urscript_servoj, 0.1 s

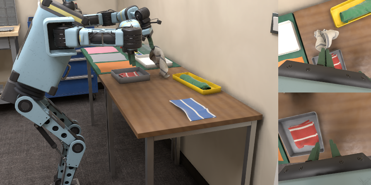R joints 119 32 -90 116 -98 89 -101, 453 -97 907, 13 1 -99, 9 -100 1, 32. L joints 119 11 -81 76 -105 90 36, 614 15 973, 28 -5 -96, -46 -88 -9, 2. Torso joints 383. Base. Camera -43 -1865 1381, 27 90 -34, 96 -29 -1
servoj([2.0694, 0.5544, -1.5686, 2.0332, -1.7055, 1.5542, -1.7571]) # right
rq_move(180) # right
servoj([2.0851, 0.1955, -1.4067, 1.3337, -1.8380, 1.5678, 0.6281]) # left
rq_move(251) # left
set_torso([0.383])
set_base([0.000, 0.000, 0.0000])

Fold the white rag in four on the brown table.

servoj([2.1161, 0.2172, -1.3825, 1.3767, -1.8434, 1.5407, 0.5462]) # left
rq_move(255) # left
